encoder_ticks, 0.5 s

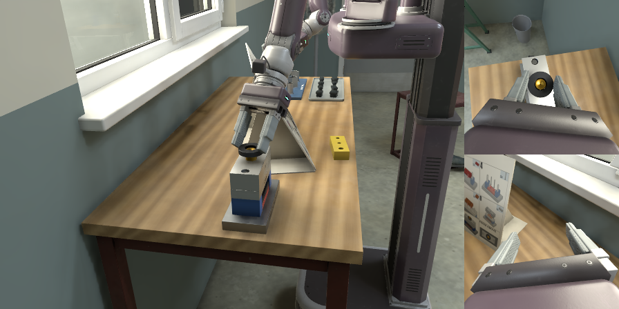R joints 51 34 48 113 -84 -65 144, 348 -223 201, 68 59 -44, 73 -62 30, 94. L joints 45 -5 93 79 -143 28 -13, 283 495 153, 21 60 -77, 94 -34 0, 50. Torso joints 846. Base. Camera 110 1227 471, 25 -88 -41, -97 -25 -6
2623,2435,2591,3337,1090,1313,3687,94,2555,1991,3103,2942,416,2366,1901,50,846,0,0,2048

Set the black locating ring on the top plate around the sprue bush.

2623,2434,2591,3338,1090,1313,3687,94,2554,2016,3113,2918,402,2376,1918,40,846,0,0,2048
